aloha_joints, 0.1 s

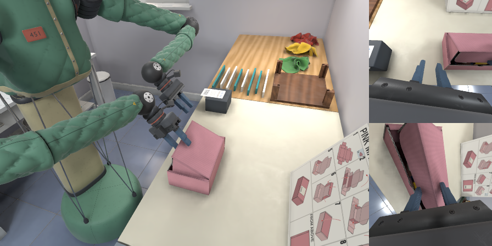R joints 72 27 -100 115 26 -74 -4, 703 74 118, 63 17 -76, 73 20 65, 46. L joints 44 59 -76 137 9 -89 80, 600 254 140, 70 18 -69, 12 -98 -14, 28. Torso joints 783. Base. Camera 1113 -410 699, -50 62 -61, 80 59 -6
[0.776, 1.037, -1.329, 2.398, 0.156, -1.554, 1.396, 0.25, 1.261, 0.470, -1.752, 2.014, 0.447, -1.296, -0.072, 0.42, 0.783, 0.000, 0.000, 0.000]

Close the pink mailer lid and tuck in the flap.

[0.803, 1.178, -1.385, 2.449, 0.160, -1.443, 1.167, 0.25, 1.276, 0.463, -1.742, 1.992, 0.615, -1.298, -0.128, 0.42, 0.783, 0.000, 0.000, 0.001]
